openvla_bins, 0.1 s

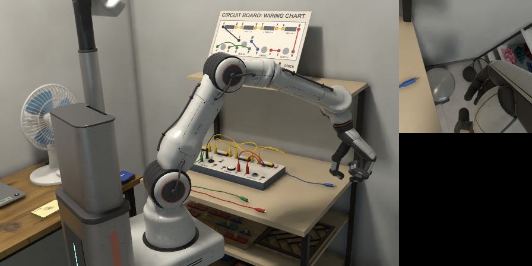R 500 165 1485, -25 94 23, 97 24 8, 8, tips 24 46 155, 25 88 157, 9 61 105, -14 57 94, -30 56 85. Camera 1519, -5 -94 -34

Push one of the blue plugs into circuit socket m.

125 129 127 123 146 128 14 128 128 128 128 128 128 128 128 128 128 128 128 128 128 128
